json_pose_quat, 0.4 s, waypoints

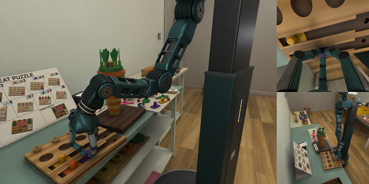R 142 518 809, 0 -1 -100, -55 -84 1, 13, tips 0 -16 152, 12 7 152, -13 8 151. Base. Camera -354 741 1185, 69 -66 -30, -70 -72 -3
{"arm": {"position": [0.142, 0.518, 0.809], "rotation": [0.004, 0.959, -0.284, 0.002], "gripper": 0.013, "thumb": [0.000, -0.016, 0.152], "index": [0.012, 0.007, 0.152], "middle": [-0.013, 0.008, 0.151]}, "base": [0.000, 0.000, 0.000]}

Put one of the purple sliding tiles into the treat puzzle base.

{"arm": {"position": [0.141, 0.523, 0.807], "rotation": [0.002, 0.959, -0.284, -0.002], "gripper": 0.010, "thumb": [0.000, -0.017, 0.152], "index": [0.013, 0.007, 0.152], "middle": [-0.014, 0.008, 0.152]}}
